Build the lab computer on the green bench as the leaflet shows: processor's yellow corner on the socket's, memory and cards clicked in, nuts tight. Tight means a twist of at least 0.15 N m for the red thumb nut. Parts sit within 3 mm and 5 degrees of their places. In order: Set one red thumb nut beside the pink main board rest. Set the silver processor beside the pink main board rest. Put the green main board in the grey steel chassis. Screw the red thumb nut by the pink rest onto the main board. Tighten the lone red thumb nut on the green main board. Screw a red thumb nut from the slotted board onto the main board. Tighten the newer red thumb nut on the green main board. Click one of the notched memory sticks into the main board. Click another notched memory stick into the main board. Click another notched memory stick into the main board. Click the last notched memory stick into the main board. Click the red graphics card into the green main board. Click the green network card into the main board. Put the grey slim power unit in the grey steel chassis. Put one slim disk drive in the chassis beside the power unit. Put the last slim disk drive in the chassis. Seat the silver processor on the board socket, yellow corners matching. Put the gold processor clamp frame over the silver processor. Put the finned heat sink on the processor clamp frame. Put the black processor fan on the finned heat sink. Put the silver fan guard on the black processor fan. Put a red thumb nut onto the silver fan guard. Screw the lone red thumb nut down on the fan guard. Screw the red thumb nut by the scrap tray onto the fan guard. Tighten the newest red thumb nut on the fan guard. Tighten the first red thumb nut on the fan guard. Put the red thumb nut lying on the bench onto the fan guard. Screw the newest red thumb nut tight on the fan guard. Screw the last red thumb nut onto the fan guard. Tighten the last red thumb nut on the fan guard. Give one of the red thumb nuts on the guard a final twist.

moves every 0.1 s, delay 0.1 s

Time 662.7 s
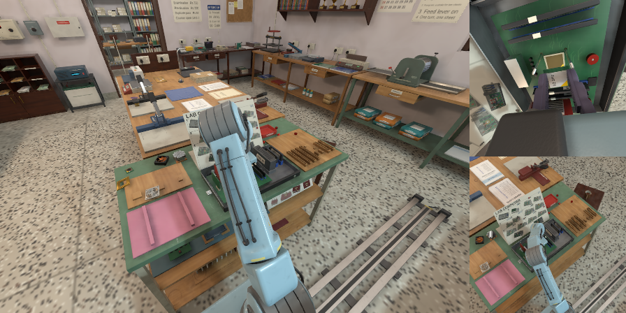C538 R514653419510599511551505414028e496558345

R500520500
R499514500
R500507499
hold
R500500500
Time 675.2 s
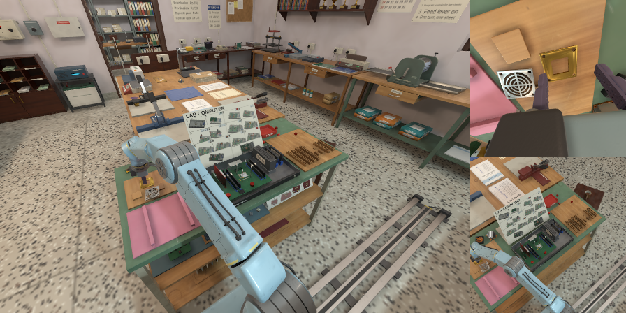C538 R397661400486599502454491588072e463588347

hold
hold
hold
R501506499
R502512499
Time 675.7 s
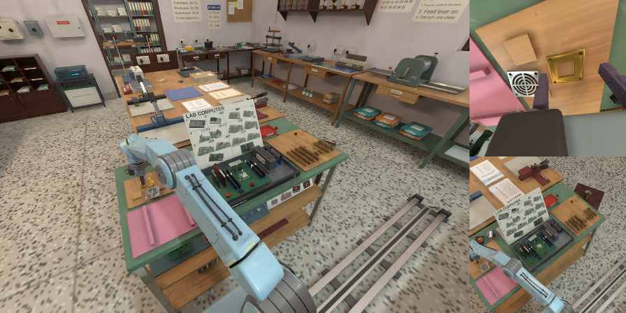C538 R397660398489599494455501589072e461593348

R502516499
R502518499
R501512501
R500504502
hold
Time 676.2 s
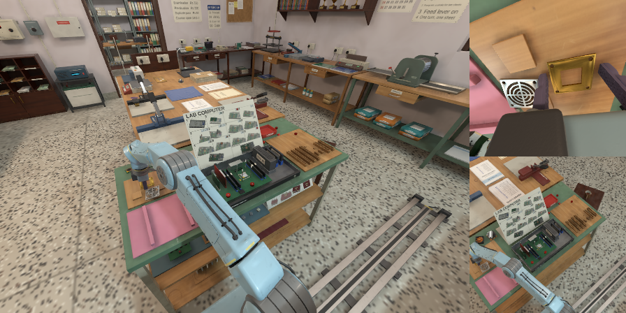C538 R398668398489599494455500589072e461595349

R499501501
hold
hold
hold
R500501500500500500460
R500501500500500500460
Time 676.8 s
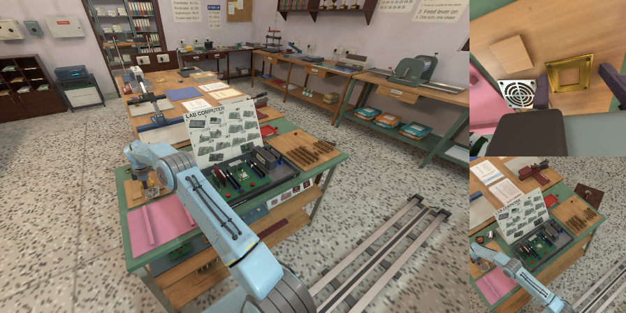C538 R397668399489599494455500589071e461596349

R500501500500500500460
R500501500500500500460
R500501500500500500490
R500501500500500500490
R500501500500500500490
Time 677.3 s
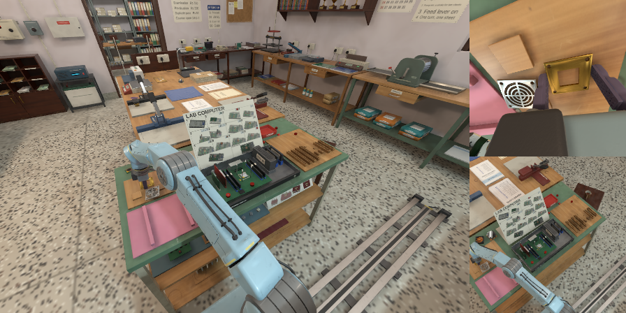C538 R397668399489599495455500589061e461595349

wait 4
R500487500
R500471500
R500452500500500500500
R503444501500502499500
R521451503500509499500
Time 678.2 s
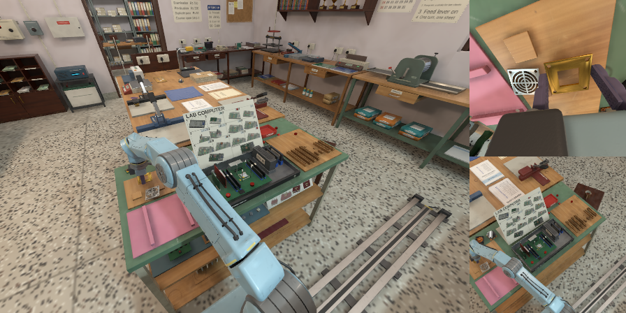C538 R397656399489599494455500590061e462591347

R542468506499516499500
R556483509499521499500
R558495508500523499500
R561500509501524498500
R564499510500525498500
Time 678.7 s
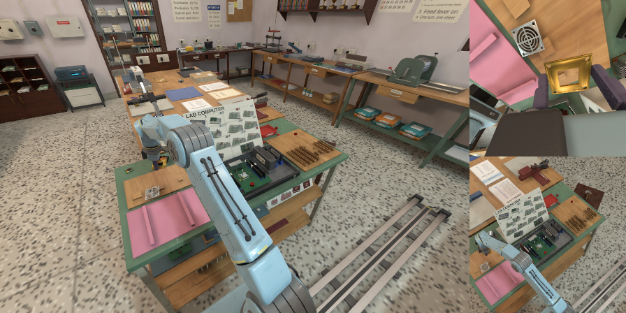C538 R420641402489599497485501599061e477568344

R564499509500525499500
R565500509501525499500
R564499509501525499500
R565499510500526500500
R564499509500525500500
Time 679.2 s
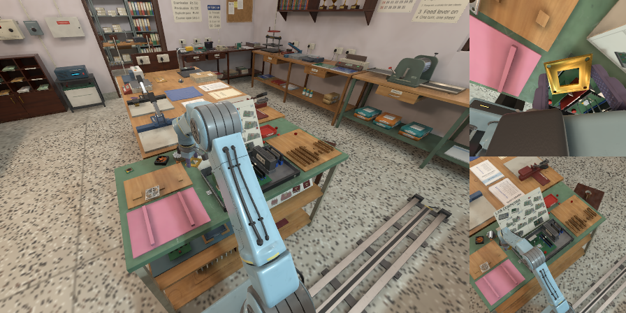C538 R455641407491600503533500594061e494554340

R563500509501525500500
R564500509501525500500
R562500509501524501500
R558501508501523501500
R551503507501520501500
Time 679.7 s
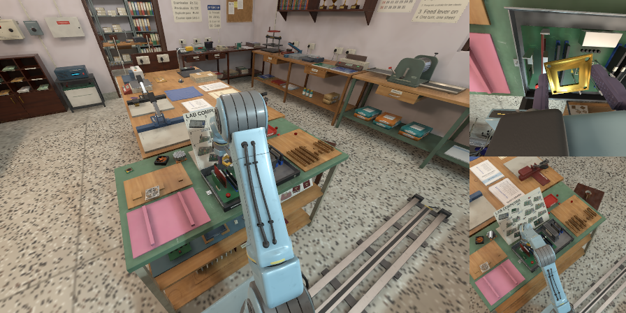C538 R490641411493599508573500568061e507548339

R533509505501513500500
R517514503500507500500
R506512501
R502504500
hold
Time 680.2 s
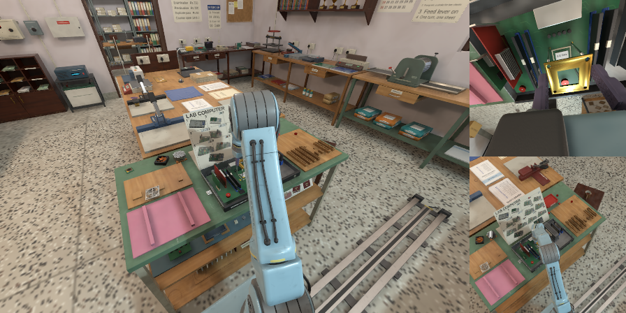C538 R506646414493599510586501550061e513549341

hold
hold
R499501500
R498502501500501499500
R498503501
R499504500
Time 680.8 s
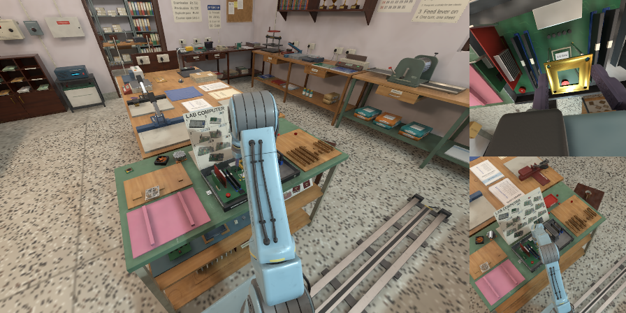C538 R506646414494599510587500550061e512550341

R501505500
R501505500
R500505500
R500505500
R500505500
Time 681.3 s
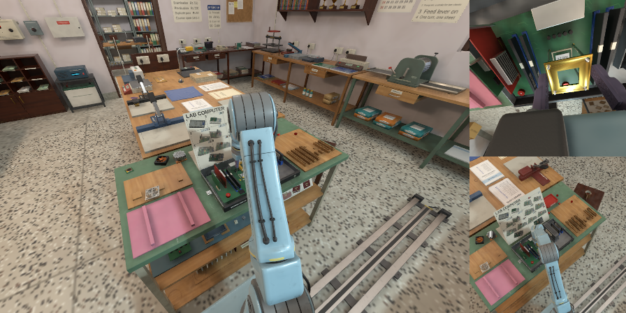C538 R506649414494599510587500550061e512551343

R500505500
R500505500
R500505500
R500505500e496503502
R500505500
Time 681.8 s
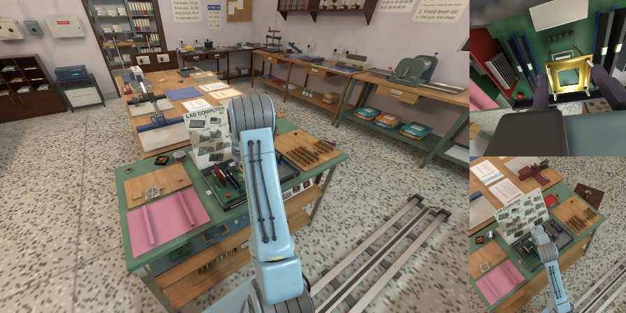C538 R506652414494599510587500550061e512552344

R500505500
R500505500
R500506500
R500506500
R500505500
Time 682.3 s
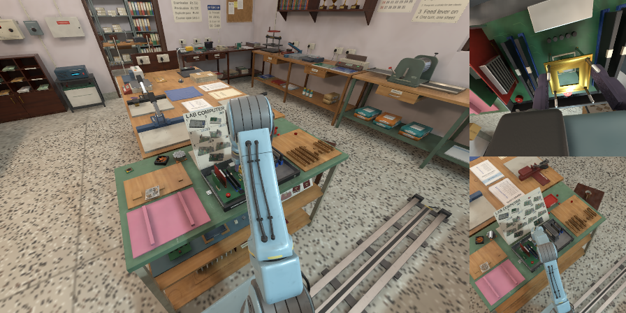C538 R506655414494599510587500550061e511553345

R500505500
R500505500
R500505500
R500505500
R501505500
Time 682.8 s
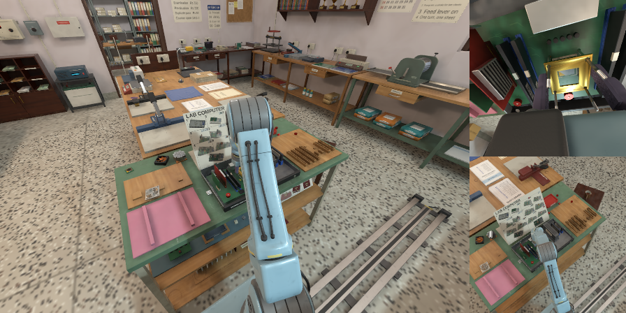C538 R506658414494599510587500550061e511555347

R501505500
R500504500
R500505500
R500505500
R500505500
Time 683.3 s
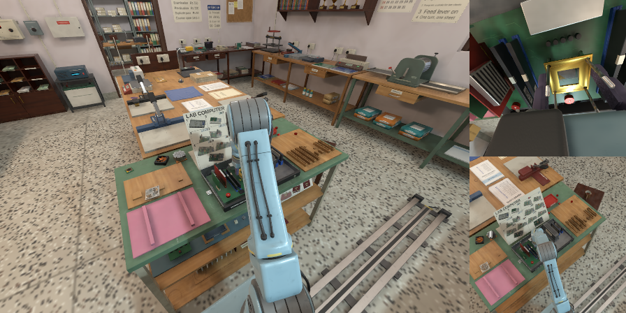C538 R506661414494599510587500550061e511556348

R501505500
R501504499
R500504500
R500504500
R500504500499500499500
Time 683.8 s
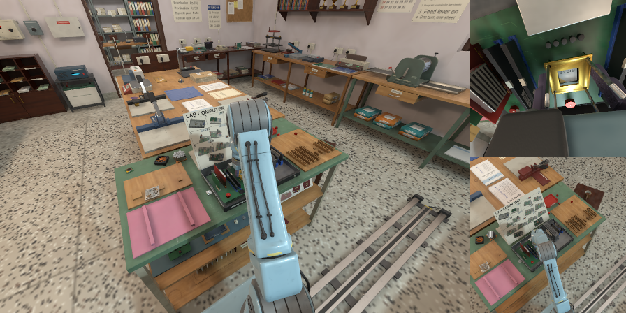C538 R506663414494599510587500550061e511557349

R500504500
R500505500
R500504500499500500500
R500504500
hold
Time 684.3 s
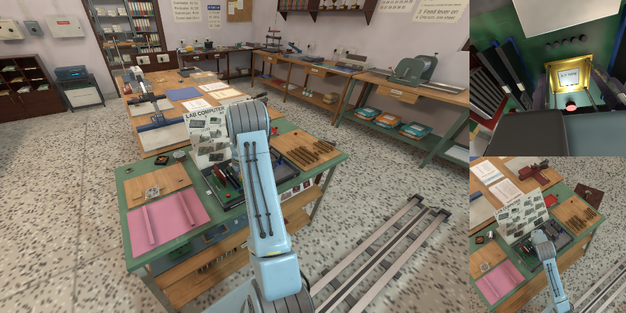C538 R506665414495599509587500550061e510558350

R500500500500500500500
hold
hold
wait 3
R500500500500500500510
R500500500500500500508
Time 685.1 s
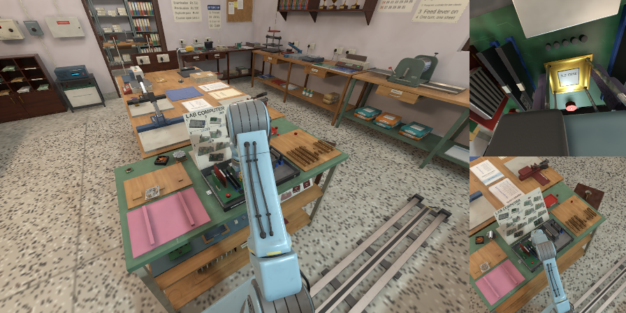C538 R506665414495599509587500550061e510558350

hold
hold
hold
R500497500
R500492500
R500483500
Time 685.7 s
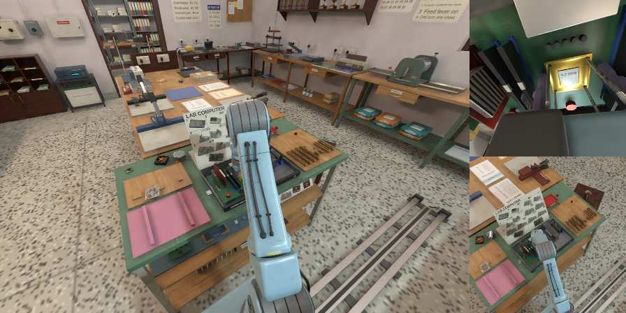C538 R506664414495599509587500550069e510558350

R499475500
R499470500
R500470500
R501472500
R500478500
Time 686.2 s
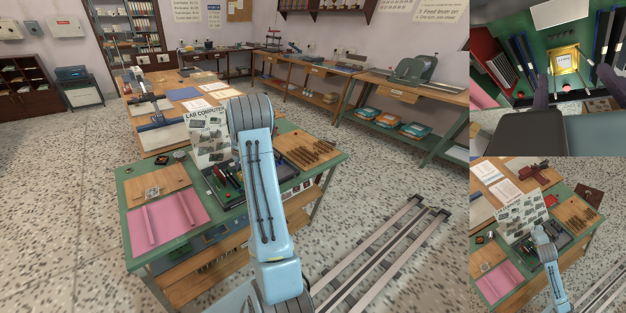C538 R506650414495599509587500550069e511552344

R500487500
R500495500
R500499500
hold
R500500500499500500503
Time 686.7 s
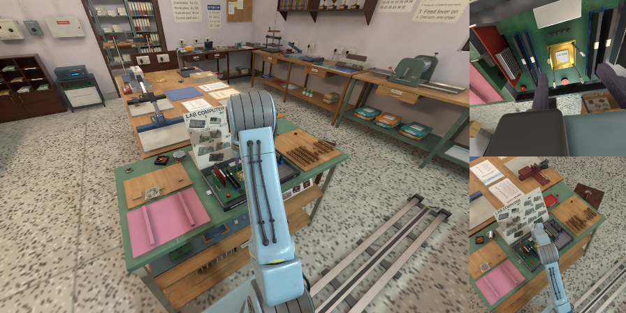C538 R506645414495599509587500550069e511549341

R492499500500500500500
R479498501502500501500
R462497500504499502500
R448495501506499503500
R440494501507499504500
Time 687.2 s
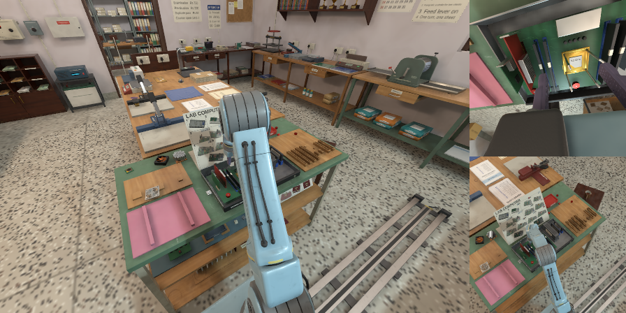C538 R494644414493599513586500551072e507549340

R438494501507499504500
R440495500506500504500
R438494500506500505500
R438494502507499505500
R440496504507499504500
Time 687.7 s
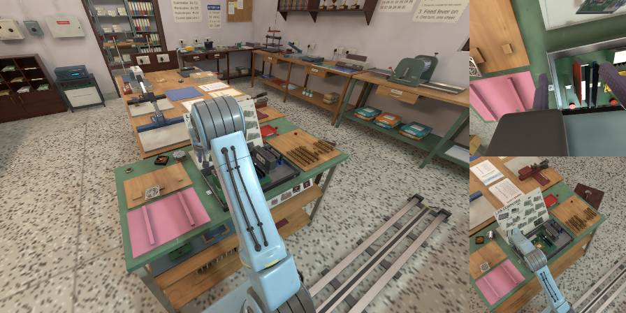C538 R460640414485596525586500551072e494551336

R444499508506500504500
R446501513507500504500
R451506519507499504500
R457510524506499504500
R465513531506499504500
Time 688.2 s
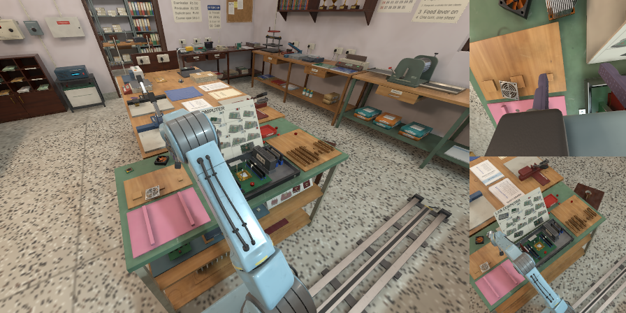C538 R430641422478591536585500553072e478560337

R472516535506500503500
R478518537505500503500
R481518537504499503500
R485517535503500502500
R490513530502500501500
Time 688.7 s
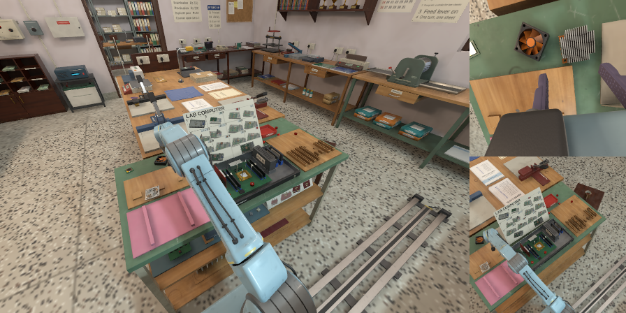C538 R416650441473586543585500553072e470582349

R494508523
R497506517501500501500
R498503510
hold
hold
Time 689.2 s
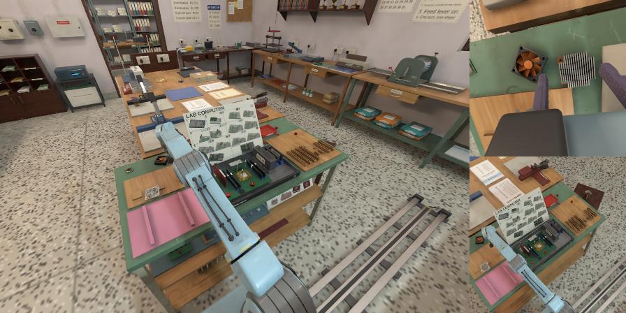C538 R414654450472585544585500553072e469602357

hold
R501501500
R506503502
R510506504
R509513504500500501500
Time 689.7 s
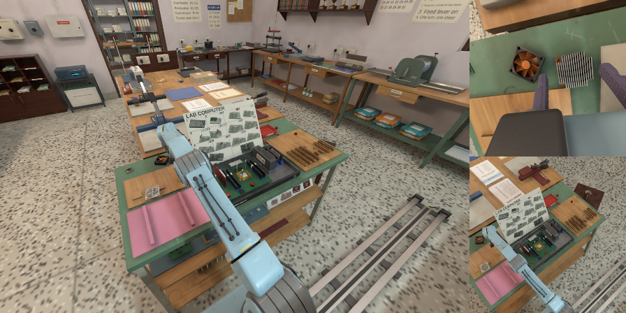C538 R415655451472585545585500553072e470602358

R506520502
R502522500
R500519500
R501512500
R502505501
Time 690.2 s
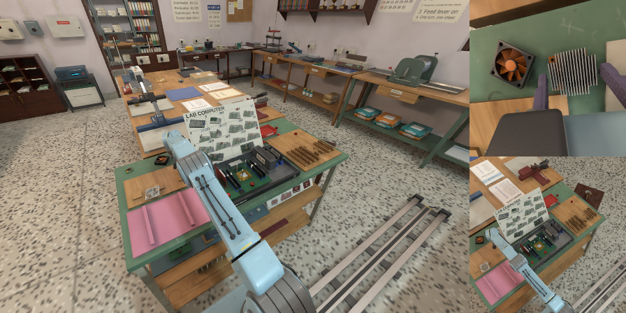C538 R417664451471585544585501553072e471604359

R502501501
R502501501
hold
hold
hold
R500500500500501500460
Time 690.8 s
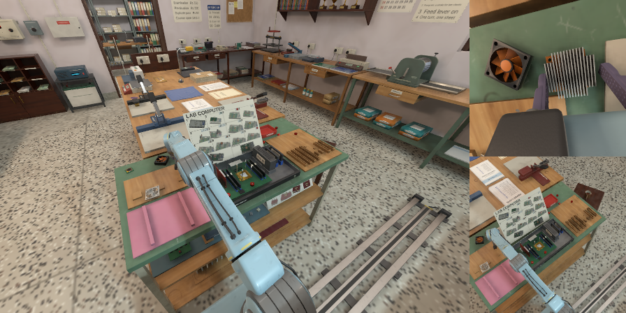C538 R418665452471585545585501553072e472604360

R500500500500501500460
R500500500500500500460
R500500500500499500460
R500500500500500500490
R500500500500500500490
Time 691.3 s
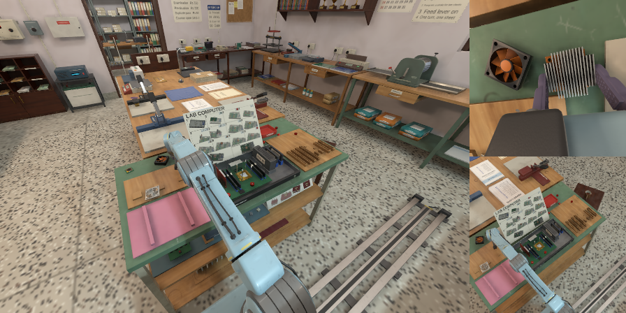C538 R418665452471585545585501553061e472604360

R500500500500500500490
hold
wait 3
R500491500
R500481498
R502472488
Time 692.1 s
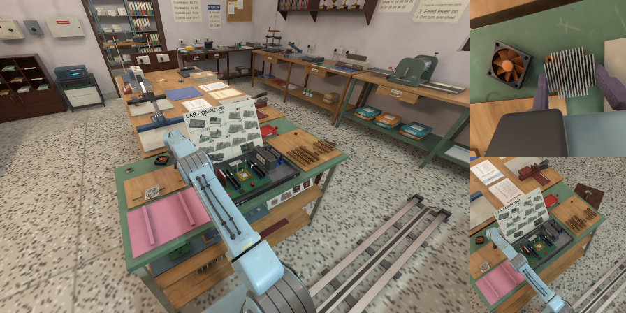C538 R418663452471585544585501553061e472603359

R503469476
R506468467
R511473464
R515476462
R522479459
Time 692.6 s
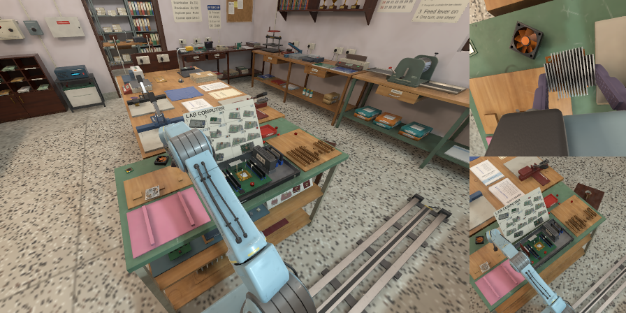C538 R422648436471585545585501553061e473578349

R531482457500501499500
R540484461
R546487465500501499500
R553491475
R557494484
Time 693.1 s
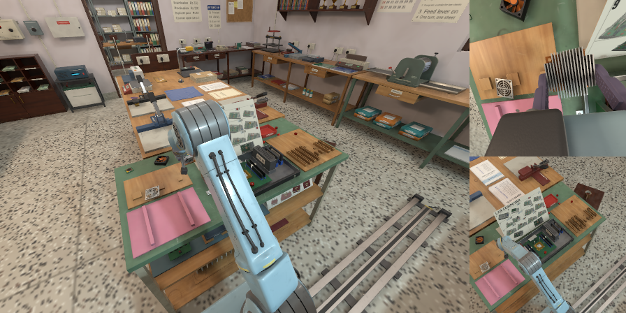C538 R442639415472585546586500552061e485552333

R561496492
R561497497
R562499500499501500500
R561499501
R561499501
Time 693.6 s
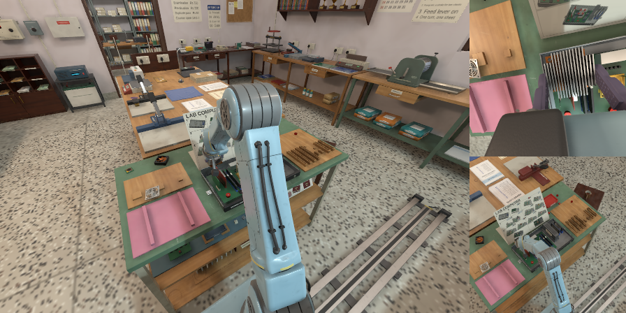C538 R475638412473585545586500551061e510542331

R559499501
R556499500
R547500500e530499496
R533505500e520501500
R517510500e513504505
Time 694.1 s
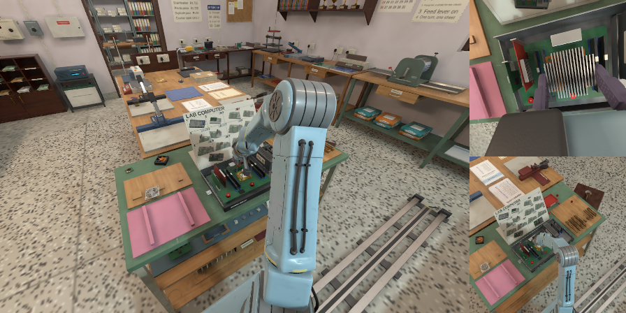C538 R504638412473585546586500551061e533540330

R507508500e507504505
R502502500e502501502
Re499500500
hold
hold
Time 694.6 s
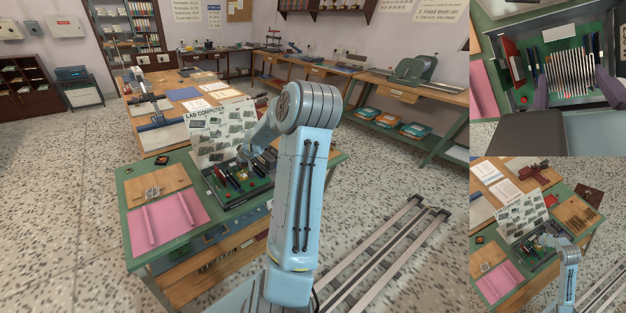C538 R507641412473585545586500551061e537542331

R500500500501501499500
R500502500
R499503500
R500504500
R500505500
